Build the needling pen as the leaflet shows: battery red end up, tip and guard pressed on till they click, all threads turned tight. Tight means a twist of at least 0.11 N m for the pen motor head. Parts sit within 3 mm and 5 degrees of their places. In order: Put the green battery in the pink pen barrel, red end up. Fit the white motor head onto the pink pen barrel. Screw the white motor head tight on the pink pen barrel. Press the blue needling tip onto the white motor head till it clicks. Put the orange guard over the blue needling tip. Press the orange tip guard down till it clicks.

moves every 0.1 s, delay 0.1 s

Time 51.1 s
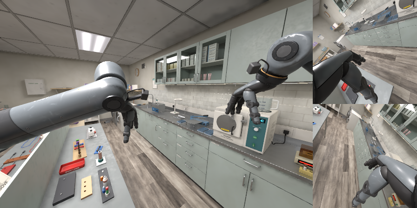C510 R578528343500600500499500600096t517487622i529606623m506607625r482607621e618543271 L475545345500600500500500400096t517513622i529394623m506393625r482393621e402535290 E500510

B556496431
B552496436
B546497441
B540497450
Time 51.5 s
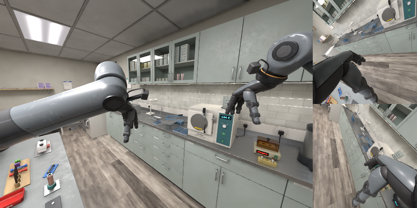C510 R578528343500600499499501600096t517487622i529606623m506607625r482607621e617543270 L476545345500600500500500400096t517513622i529394623m506393625r482393621e401535288 E500510

L499499497 B534498458
B528498467
R498499498 B520499478
L498499498 B512499487
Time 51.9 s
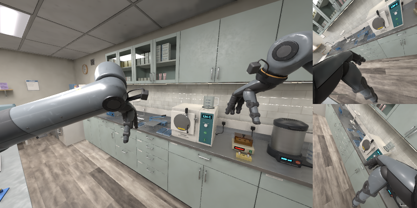C510 R578528343499600500499500600096t517487622i529606623m506607625r482607621e615543271 L475545345500600500500500400096t517513622i529394623m506393625r482393621e399535284 E500510

R497499498 L497498497
B503499499
B508499502
B514499506
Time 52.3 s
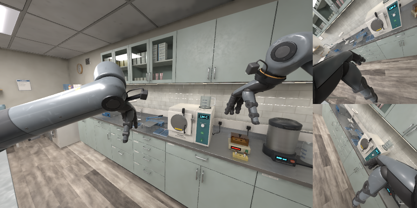C509 R578528344500600500499500600096t517487622i529606623m506607625r482607621e616543273 L475545345500600500500500400096t517513622i529394623m506393625r482393621e400535286 E500510

B520499512
B526500518
B531500523
B536500527
